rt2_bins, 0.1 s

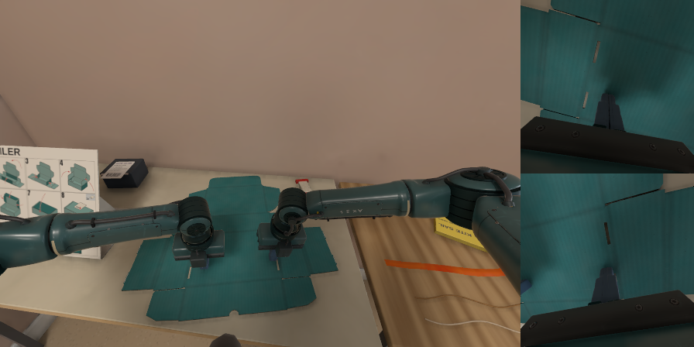R 435 -95 16, 11 14 -98, 0 -99 -15, 0. L 438 91 16, 12 7 -99, -1 -100 -7, 0. Base. Camera 115 -12 526, 81 -12 -58, -14 -99 0

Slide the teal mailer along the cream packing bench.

0 128 126 128 128 128 129 255 127 126 128 127 128 128 243 128 128 128
